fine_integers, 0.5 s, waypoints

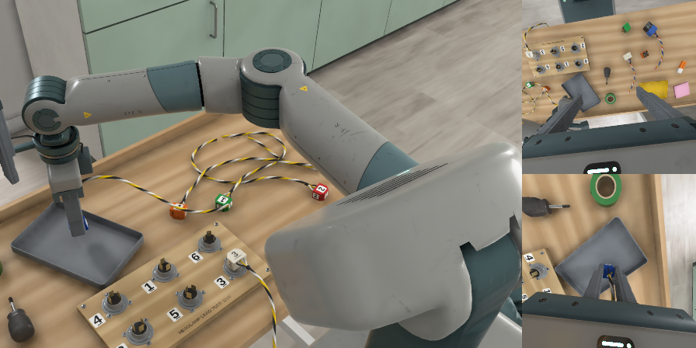R 704 -50 42, 0 0 -100, 92 -39 0, 24. L 616 125 287, 0 0 -100, 0 100 0, 128. Camera -1 215 816, 51 -53 -67, -68 -73 6
70365,-5028,4152,-26166,-17340,37,2447,61591,12465,28722,10,-31396,-8,12800

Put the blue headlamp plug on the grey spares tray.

70359,-5041,2302,-26157,-17358,138,1307,61572,12429,28729,5,-31406,-14,12800
